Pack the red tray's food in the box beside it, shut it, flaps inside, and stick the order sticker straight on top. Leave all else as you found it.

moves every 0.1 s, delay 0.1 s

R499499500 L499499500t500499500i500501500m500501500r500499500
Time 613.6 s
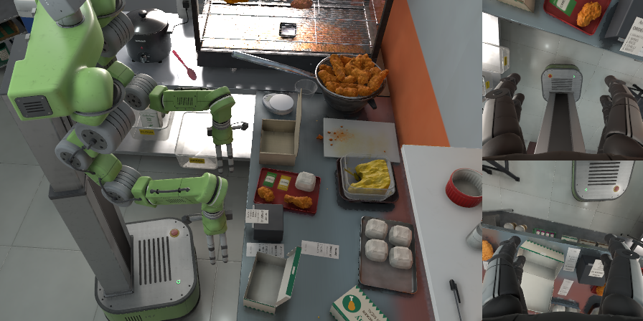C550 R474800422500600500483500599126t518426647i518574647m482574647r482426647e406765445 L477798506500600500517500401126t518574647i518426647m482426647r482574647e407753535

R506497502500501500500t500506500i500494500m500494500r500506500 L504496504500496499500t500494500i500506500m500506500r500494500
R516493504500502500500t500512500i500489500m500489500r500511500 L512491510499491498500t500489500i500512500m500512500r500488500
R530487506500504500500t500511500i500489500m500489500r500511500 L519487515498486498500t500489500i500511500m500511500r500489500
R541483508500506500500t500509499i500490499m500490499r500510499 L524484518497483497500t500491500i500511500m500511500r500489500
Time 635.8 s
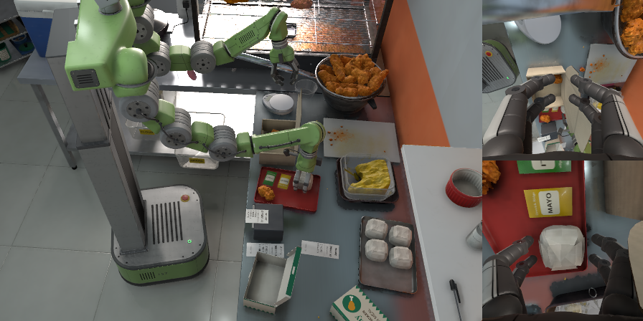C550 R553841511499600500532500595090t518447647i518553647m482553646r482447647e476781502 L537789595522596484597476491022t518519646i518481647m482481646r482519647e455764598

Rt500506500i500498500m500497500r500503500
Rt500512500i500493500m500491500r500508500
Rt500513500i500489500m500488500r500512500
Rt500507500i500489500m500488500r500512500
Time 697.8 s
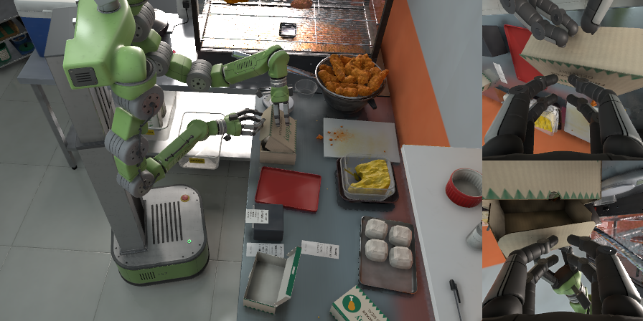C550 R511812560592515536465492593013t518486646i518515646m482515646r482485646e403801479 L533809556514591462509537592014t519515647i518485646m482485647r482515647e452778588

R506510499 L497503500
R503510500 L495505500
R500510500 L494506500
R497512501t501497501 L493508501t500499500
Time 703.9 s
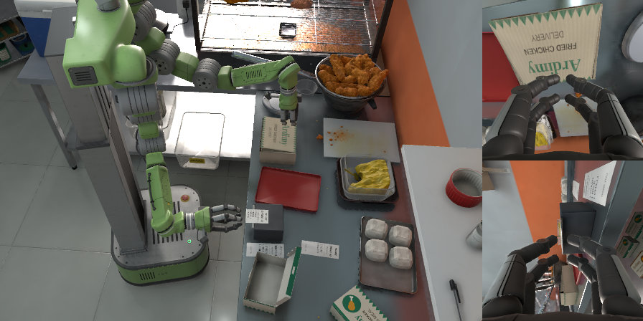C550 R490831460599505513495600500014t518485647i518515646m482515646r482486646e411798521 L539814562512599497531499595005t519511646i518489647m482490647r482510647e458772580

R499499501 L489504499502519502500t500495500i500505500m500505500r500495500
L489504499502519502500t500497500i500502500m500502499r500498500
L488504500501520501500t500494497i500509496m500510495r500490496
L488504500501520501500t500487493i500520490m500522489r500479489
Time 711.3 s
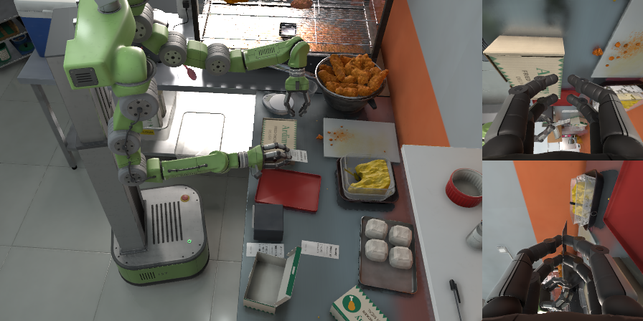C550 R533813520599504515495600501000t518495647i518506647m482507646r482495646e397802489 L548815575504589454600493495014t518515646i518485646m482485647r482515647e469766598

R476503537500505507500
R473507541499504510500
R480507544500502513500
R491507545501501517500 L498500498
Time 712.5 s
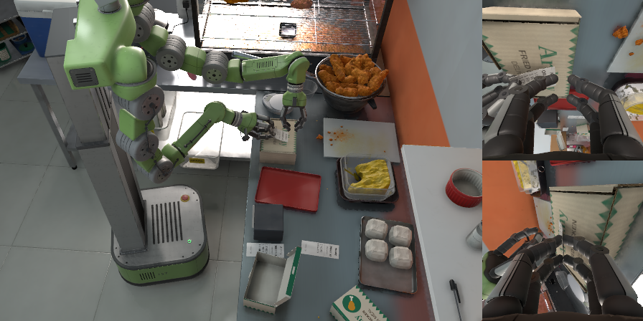C550 R522824558585552509448585505000t518495647i518506647m482507646r482495646e417804496 L542821558499593462600498491014t518515646i518485646m482485647r482515647e466770587

L495516496
Rt500506497i500490495m500492497r500508496 L496515498
Rt500502499i500497499m500498499r500502499 L497508499500500500500
Rt500499500i500501500m500501500r500499500
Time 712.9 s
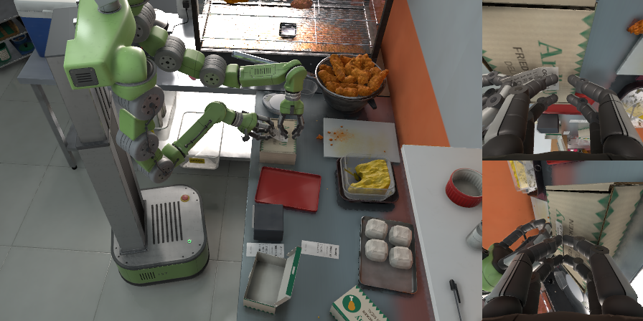C550 R522824558585552509448585505000t518495647i518507647m482507646r482495646e417803496 L541826556499593462600498492013t518515646i518485646m482485647r482515647e465772587

Rt500499500i500501500m500501500r500499500
Rt500498500i500502500m500502500r500498500 L498506500i500499502
Rt500497500i500503500m500502500r500498500
Rt500496500i500504500m500503500r500497500
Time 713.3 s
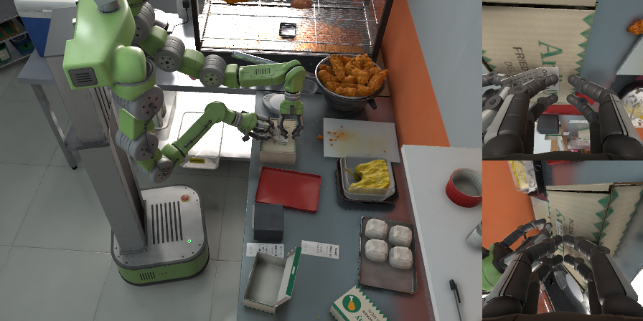C550 R522824558585552509448585505000t518493647i518509647m482509646r482493646e417804496 L541826556499593463600498492013t518515646i518486646m482485647r482515647e465772587

Ri500504500 Li500498502
Rm500500499 Lt500500501
Ri500502499 Li500497502
Rm500499500
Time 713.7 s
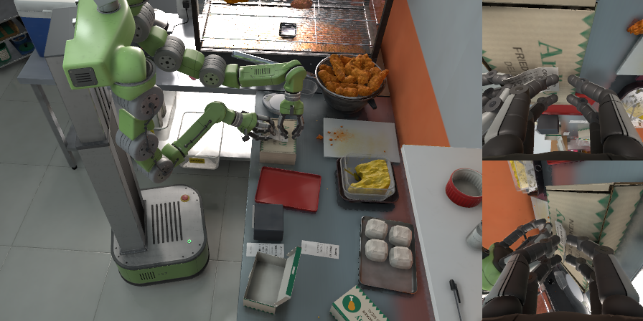C550 R522824558585552509448585505007t518489647i518512647m482511646r482490647e417804496 L541826556499593463600498492012t518515647i518486646m482485647r482515647e465772587

Ri500501499 Li500497502
Lt500501501i500497502
hold
Lt500502500
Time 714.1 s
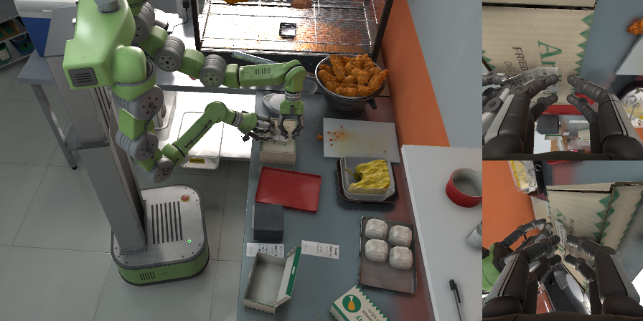C550 R522824558585552509448585505008t518489647i518513646m482510646r482490647e417804496 L541826556499593463600497492012t518514647i518486646m482485647r482515647e465772587

Rt500497500i500503500m500502500r500497500 Li500496502
R499498499m500503501
R498497499i500504501r500497500
R496495499m500502500
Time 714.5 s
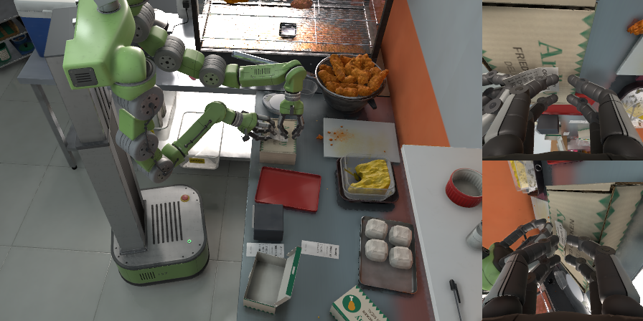C550 R522824558585552509448585505012t518487647i518514646m482512647r482488647e417804496 L541826556499593463600498492013t518515646i518486646m482485647r482515647e465772587

R494494500m500501500 Li500495502
R493494499 Lt501502501
R494495499i500497499
R497497500 Li500495503
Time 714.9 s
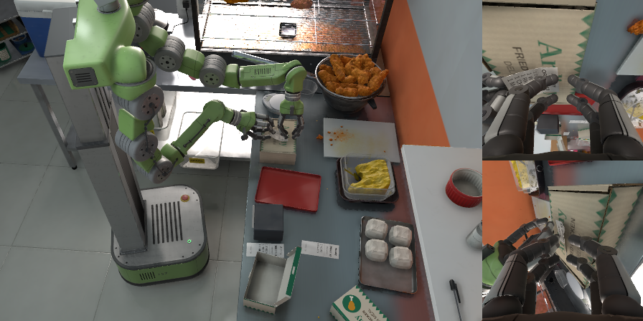C550 R520822557585552509448585505014t518486647i518517647m482513647r482487647e416803495 L541826556499593463600498492013t518515646i518486646m482485647r482515647e465772587

hold
hold
Ri500499500 Li500494503
hold
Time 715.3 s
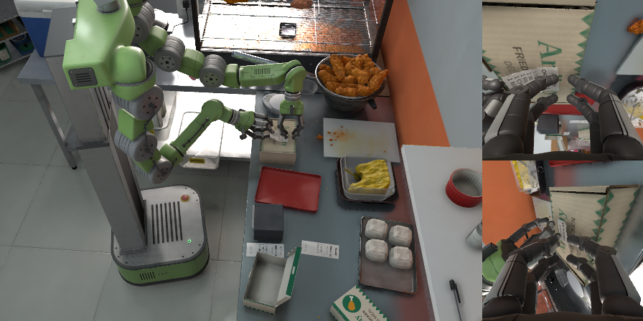C550 R519822557585552509448585505013t518486647i518515647m482514647r482487647e416803495 L541826556499593463600498491013t519515647i518486646m482485647r482515647e465772587

hold
R500500500
Lt500501501
Li500493503
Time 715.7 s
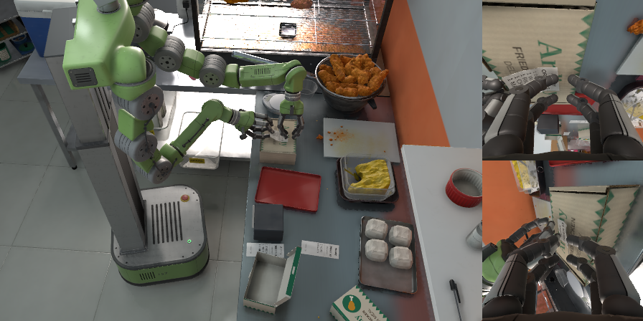C550 R520822557585552509448585505012t518486647i518514647m482514647r482487647e416803495 L541826556499593463600498491013t519515647i518486646m482485647r482515647e465772587

R500500500
Lt500502501
R499499500
R493496498
R487492495t500497500i500503500m500503500r500497500
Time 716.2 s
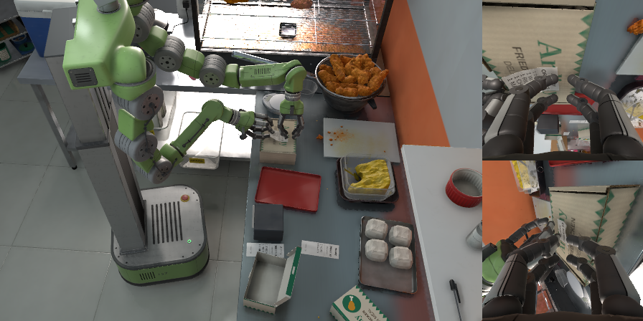C550 R519821557585552509448585505012t518486647i518514647m482514647r482487647e416803494 L541826556499593463600498491013t519515647i518485647m482485647r482515647e465772587

R484490488500500498500t500491500i500508500m500509500r500491500
R484489479499500495500t500487500i500513500m500514500r500486500
R482489466499500492500i500511500
R480488457499500490500 L497504500t499505500i500490502m500497500r500503500
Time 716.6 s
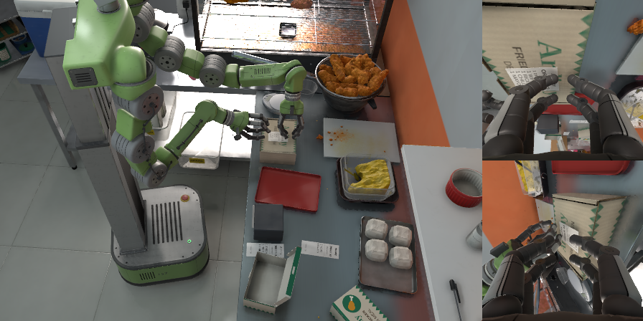C550 R513817551587548509451587504032t518475647i518523647m482524647r482477647e408802485 L541826556499593463600498491013t519515647i518485647m482485647r482515647e465772587

R478488452499500489500 L497495500t499512500i500483502m500492500r500508500
R479488453499500489500 L496486500502501501500t500517500i500477501m500489500r500511500
R481489460499501490500 L491483501508501500500t500510500i500484500
R485491470499501492500 L485487501514500499500t500501500i500499499
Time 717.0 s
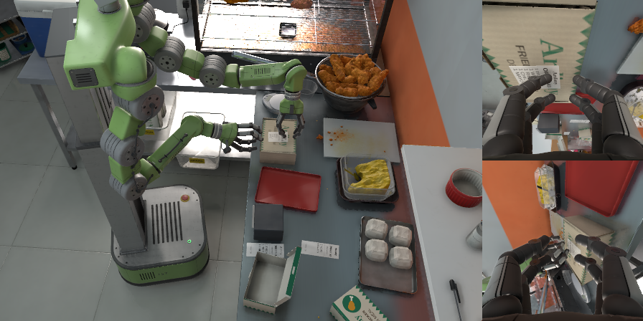C550 R505812532593536509464593503039t518473647i518528647m482528647r482472647e392796469 L540823556498594465600499491044t518529647i518468648m482477647r482523647e464771586

R491495484 L481494502518500499500t500497500i500506499
R497498495500500498500 L481499502519500499500i500507499
L483504502517500499500
L486508502514500500500
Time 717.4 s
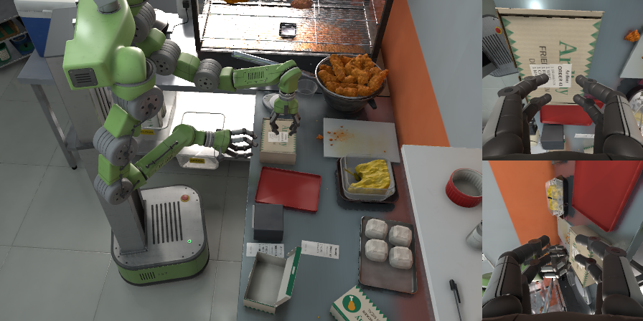C550 R502810526595530509469595503039t518473647i518528647m482528647r482472647e388793467 L533821557500599489600499491039t518527647i518472647m482474647r482526647e458774580

L491510502509500500500
L493512500505500500500
L496513499
L497512500
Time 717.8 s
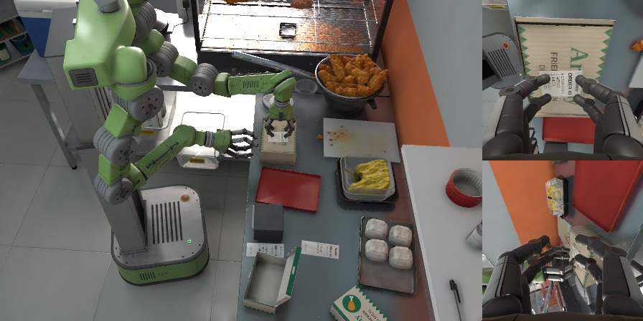C550 R502810526595530508469595503039t518473647i518528647m482528647r482472647e388793467 L530826557500600500600500491038t518527647i518473647m482473647r482526647e456776578

L498507500
hold
hold
L499491501t500503500i500498500m500497500r500504500
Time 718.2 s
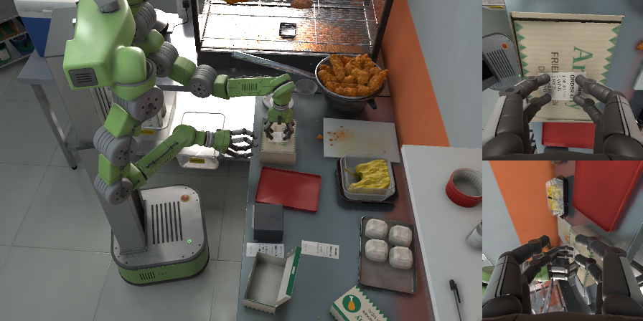C550 R502810526595530508469595503039t518473647i518528647m482528647r482472647e388793467 L530828557501600500600499491038t518527647i518473647m482473647r482526647e456777578

L499478501t500510500i500492500m500491500r500511500
R499499500 L500462504498500497500t500514500i500487500m500486500r500515500
L500453508495500493500t500513500i500487500m500487500r500513500
L501452513493499488500t500507500
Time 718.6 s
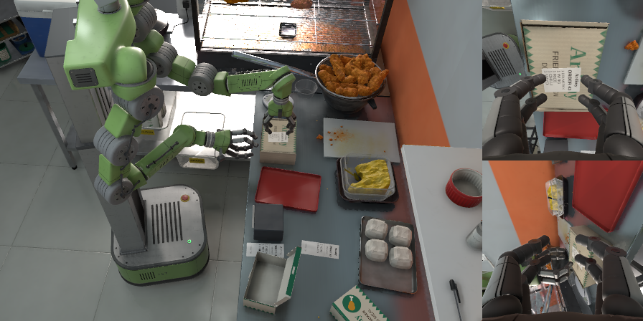C550 R502810526595530509469595503039t518473647i518528647m482528647r482472647e388793467 L530815558505600497599495491063t518540647i518462647m482461647r482540647e455774579

L501456516491499486500
L501464515491499486500r500501500
L502471513492499488500
L501483508
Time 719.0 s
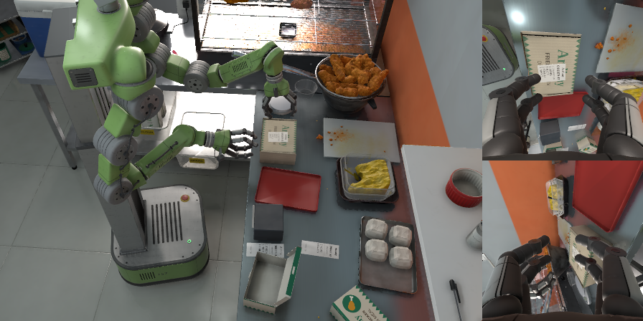C550 R502810526595530509469595503039t518473647i518528647m482528647r482472647e388793467 L531799564524596485597475494069t518543647i518458647m482458647r482543647e450777585

L500494503498500498500
hold
L499500500
hold
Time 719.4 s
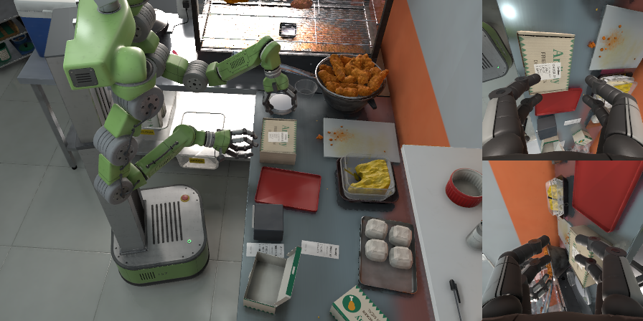C550 R502810526595530508469595503039t518473647i518528647m482528647r482472647e388793467 L532798565526595484596473495069t518543647i518458647m482458647r482543647e449777585

hold
L499500501
hold
hold
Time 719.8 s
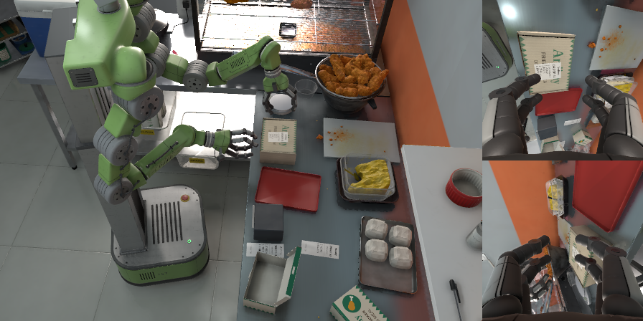C550 R502810526595530508469595503039t518473647i518528647m482528647r482472647e388793467 L532798565526595484596473495069t518543647i518458647m482458647r482543647e450777585

L499500500
hold
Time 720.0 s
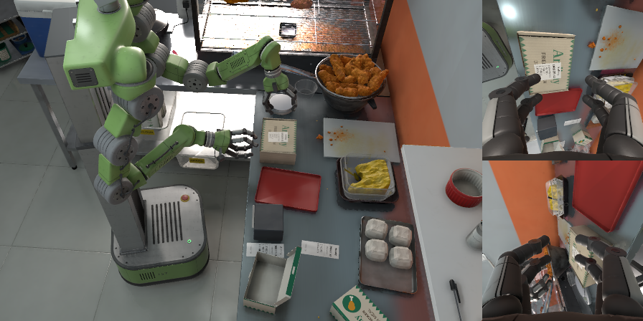C550 R502810526595530508469595503039t518473647i518528647m482528647r482472647e388793467 L532798565526595484596473495069t518543647i518458647m482458647r482543647e450777585

hold
hold
hold
hold
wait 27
done
